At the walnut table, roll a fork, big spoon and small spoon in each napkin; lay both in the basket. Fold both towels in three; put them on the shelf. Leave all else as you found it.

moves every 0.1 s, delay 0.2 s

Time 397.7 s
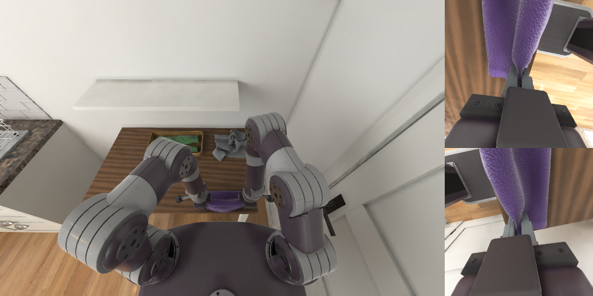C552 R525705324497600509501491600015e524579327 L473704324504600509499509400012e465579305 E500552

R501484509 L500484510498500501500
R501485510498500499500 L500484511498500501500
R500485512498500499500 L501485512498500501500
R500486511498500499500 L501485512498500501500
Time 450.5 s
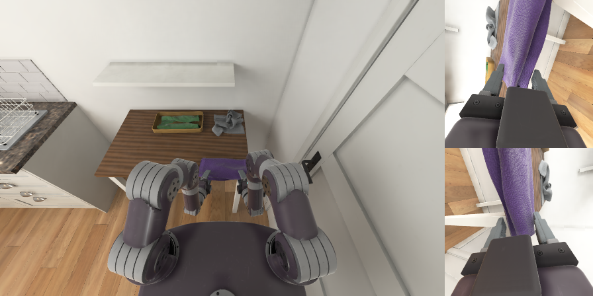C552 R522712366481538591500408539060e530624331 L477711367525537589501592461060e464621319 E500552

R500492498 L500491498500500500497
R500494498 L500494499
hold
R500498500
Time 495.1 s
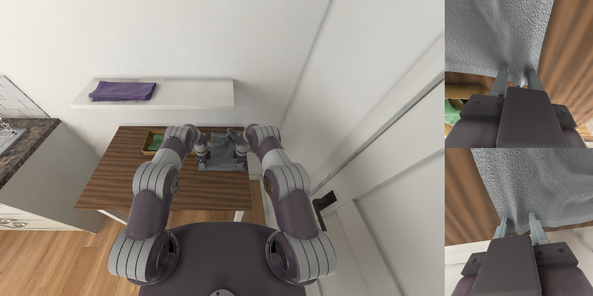C552 R522714384500600500501500600042e530603340 L469712386501600501485501401042e461603340 E500552

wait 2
R500503498
hold
R500502498500500500503
hold
R500503499500500500497
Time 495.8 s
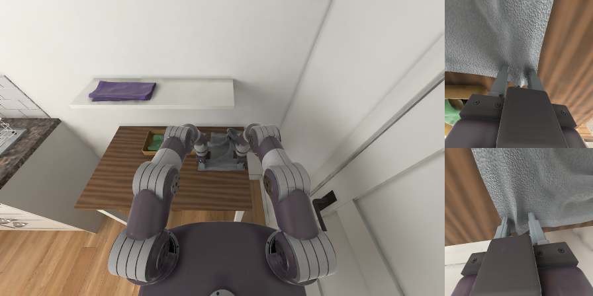C552 R522714384500600500501500600039e530602340 L469712386501600501485501401042e461603340 E500552

hold
hold
R500502499
hold
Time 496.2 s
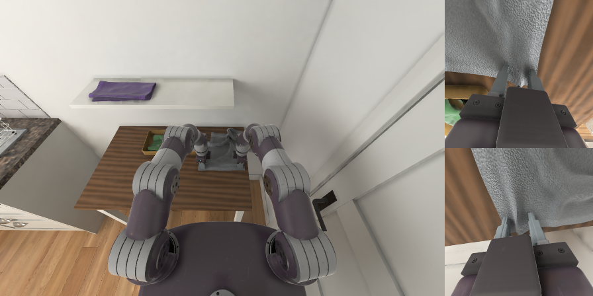C552 R522714384500600500501500600039e530603340 L469712386501600501485501401042e461603340 E500552

hold
R500502498500500500503
hold
R500502499500500500497
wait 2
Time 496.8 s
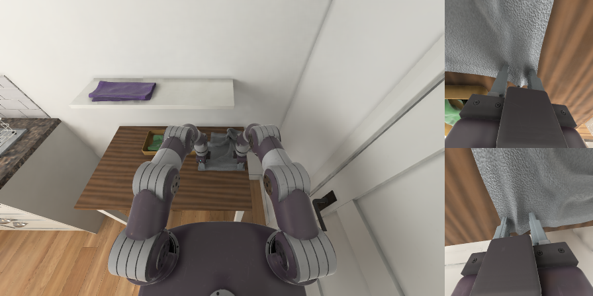C552 R522714384500600500501500600042e530602340 L469712386501600501485501401042e461603340 E500552

R500503498500501500497 L500503499500500500495
L500502499
L500502498
R500502499
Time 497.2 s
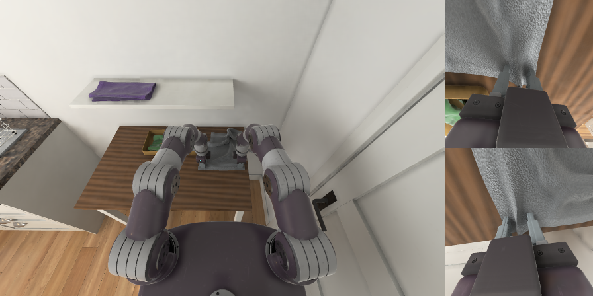C552 R522714384500600500501500600037e530603340 L469712386501600501485501401037e461603340 E500552

R500502499500500500497 L500502498499500500496
R500502498500500500497
R500502498500500500497
hold
R500503499500500500497 L500502498500500500495
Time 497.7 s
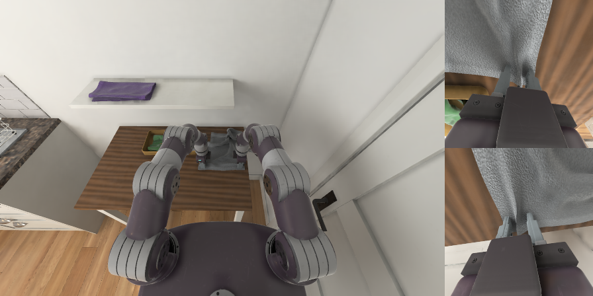C552 R522713384500600500501500600034e530602340 L469712386501600500485500401034e461603340 E500552

hold
R501502499500500500496 L500503499500500500496
hold
R500502499500500500496 L500502498500500500495
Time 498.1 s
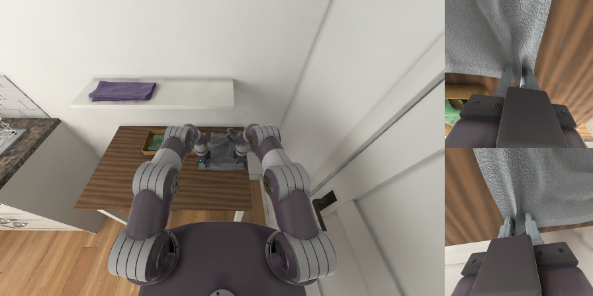C552 R522714384500600500501500600029e530603340 L469712386501600501485501401029e461603340 E500552

hold
R500503498500500500495 L500502498499500500495
R500502498
R500502498500500500495 L500503499500500500495
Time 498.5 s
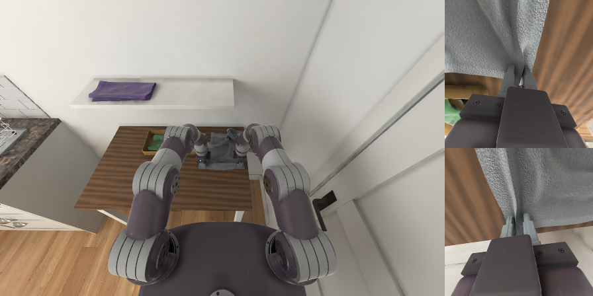C552 R522714384500600500501500600021e530603340 L469712386501600501485501401021e461603340 E500552

hold
R501503499500500500495 L500502498500500500495
hold
R501503499500500500495 L499503498499500500495
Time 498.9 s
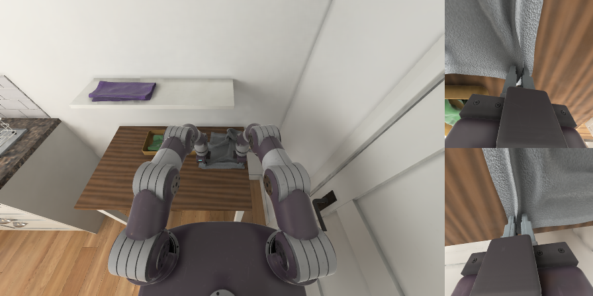C552 R522713384500600500501500600014e530602340 L469712386501600501485501401014e461603340 E500552

R501502498
L499502499500500500500
hold
R500502498499500499497 L499503499500500500496
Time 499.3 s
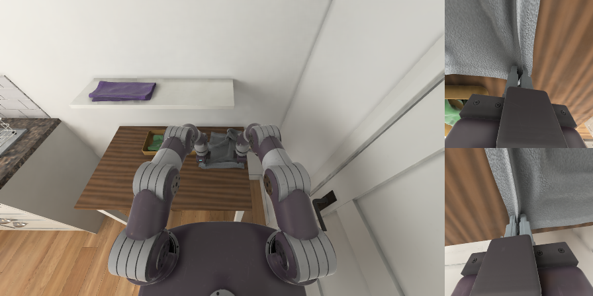C552 R522713384499600500501500600009e530602340 L469712386501600500485500401009e461603340 E500552

R500502498499500499497
R501503499500500500500 L500502498
hold
R501502499500500500497 L499502499500500500497
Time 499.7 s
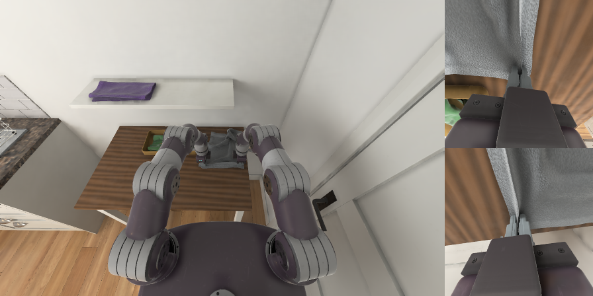C552 R522713384500600500501500600008e530602340 L469712386501600500486500401007e461603340 E500552

hold
hold
hold
R501502499500501499497
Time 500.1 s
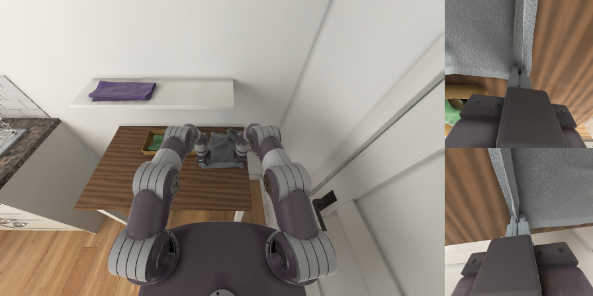C552 R522713384499600500501500600006e530602340 L469712386501600500486501401005e461603340 E500552

hold
R501500498 L499500498
R501497497501500500500 L499497497500499500500
R501491496 L498491496501496501500
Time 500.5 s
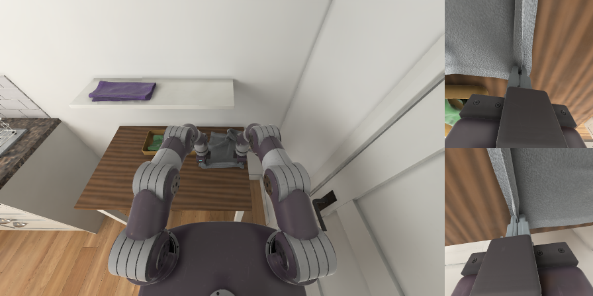C552 R522713384499600500501500600005e530602340 L469712386501600500486501401005e461603340 E500552

R501485496502500499500 L498485495502494501500
R502480494503500499500 L498480494502494500500
R501476492503500500500 L498476493503494500500
R501473492504500500500 L499474493504495500500
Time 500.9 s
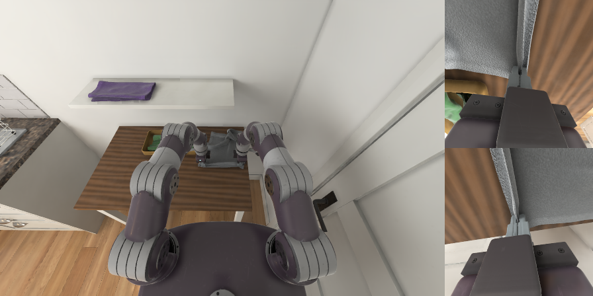C552 R522710382500600501501499600005e530598338 L469709384500600502491502400005e461598338 E500552

R501472492505500500500 L499473492504497500500
R501470491505500500500 L499470491505498500500
R500469490505500500500 L499469490506499500500
R500469490506500500500 L499469490506500500500
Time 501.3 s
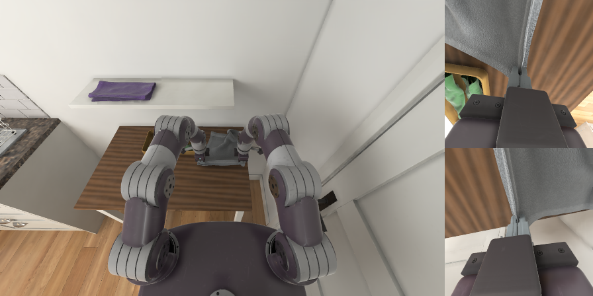C552 R523699380499600508501492600005e531585334 L468698382501600508498508400005e461587334 E500552

R501469490506500500500 L500468490506500500500
R501468491506500501500 L500468491506500500500
R500468491506500501500 L500468492506500500500
R500468491506500500500 L500468492506500499500
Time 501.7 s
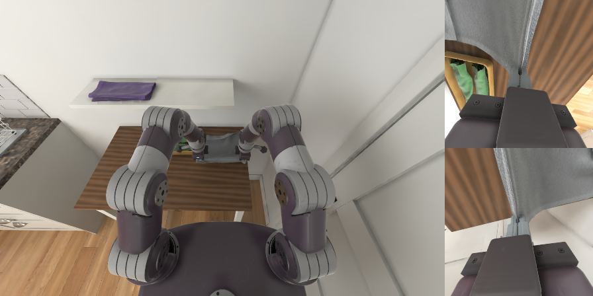C552 R523686376499599517501483599005e531572327 L468685378502599517499517401005e460573326 E500552

R500467492507500500500 L499468492506501499500
R500467492507500501500 L499468492506501500500
R501467492506500501500 L500467493507500500500
R501467492506500500500 L500467493507500500500
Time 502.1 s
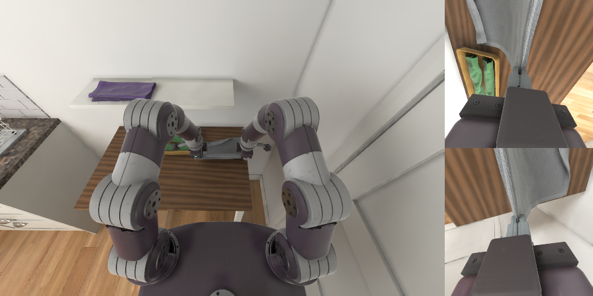C552 R523672373498597526501474597005e532560317 L468671375503597526498526403005e458561317 E500552

R500468493507500500500 L500467493506500500500
R500467493507500501500 L500467493506500500500
R500467492506499501500 L499467493506500499500
R500468492506499500500 L499467493506500499500
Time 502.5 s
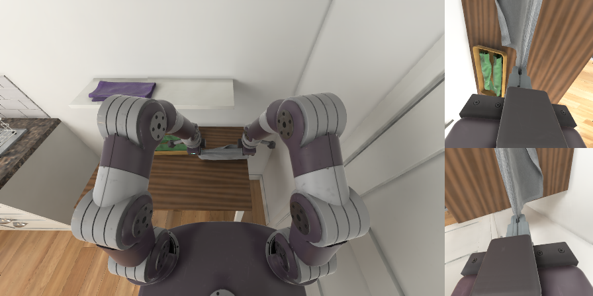C552 R523658370497593535502465594005e534551305 L468657372504594535499535406005e457552306 E500552

R500468492506500500500 L499468493506500500500
R501467492506500501500 L500468493506500500500
R501467492505500501500 L500467492506501500500
R501467492505500500500 L500467492506501500500
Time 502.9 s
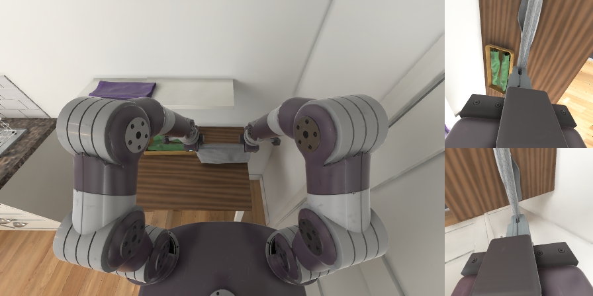C552 R523644367495590544501456590005e537544293 L468643369505590543499543410005e455545293 E500552

R500467492506500500500 L500468492505500500500
R500468491506500500500 L499468492505500500500e495489475
R500468491505500501500 L499468492505500499500
R501470492504499501500 L500470493505500499500
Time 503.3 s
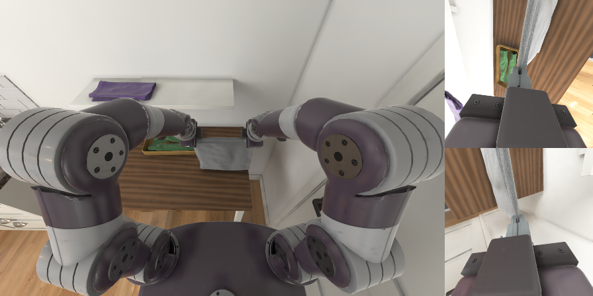C552 R523630364494586551501449586005e539539280 L468629366506586551498551414005e452540281 E500552

R501473494504499500500 L500473494504500500500
R500480495504500500500 L499480495503500500500
R500487496 L499486497502500500500
R501492499 L500492499
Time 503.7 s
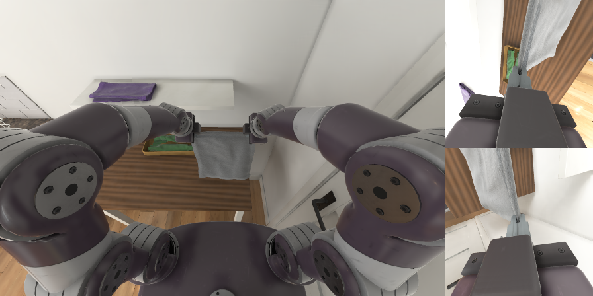C552 R523618361493582557501443582005e542537269 L468617363507582557499557418005e450538271 E500552

R501496500501500500500 L500497500501500500500
hold
R500500500
hold
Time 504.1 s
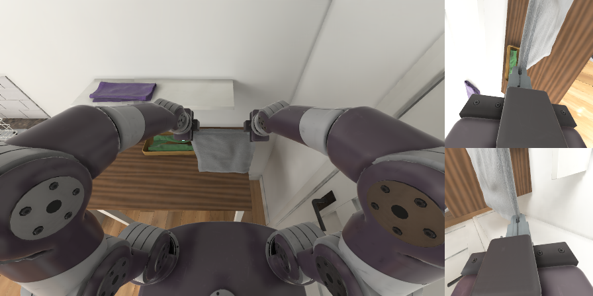C552 R523614360493581558501442581005e543536266 L468613362507581558499558419005e449537268 E500552

hold
hold
hold
hold
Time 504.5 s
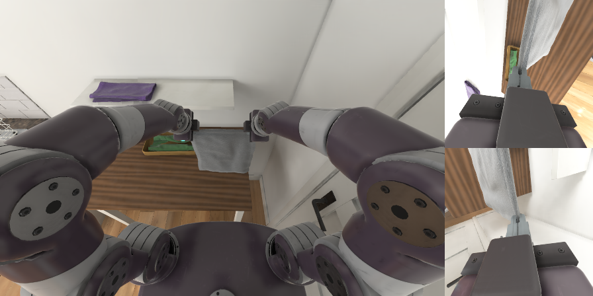C552 R523615360493581558501441581005e543536266 L468613362507581558499558419005e449537268 E500552

hold
hold
hold
hold
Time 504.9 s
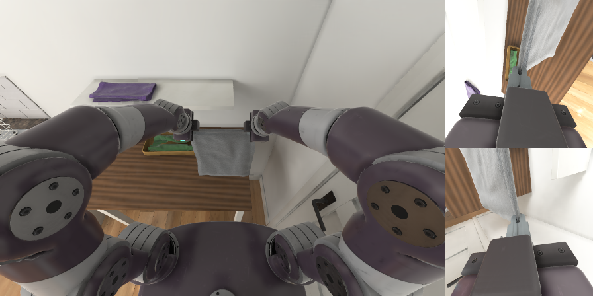C552 R523615360493581558501441581005e543536266 L468613362507581558499558419005e449537268 E500552

hold
hold
hold
hold
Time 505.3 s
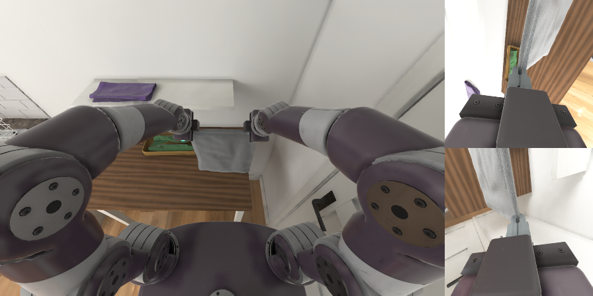C552 R523615360493581558501441581005e543536266 L468613362507581558499558419005e449537268 E500552

hold
hold
hold
hold
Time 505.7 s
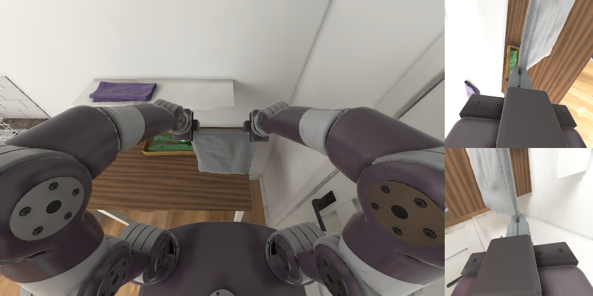C552 R523615360493581558501441581005e543536266 L468613362507581558499558419005e449537268 E500552

hold
hold
hold
hold
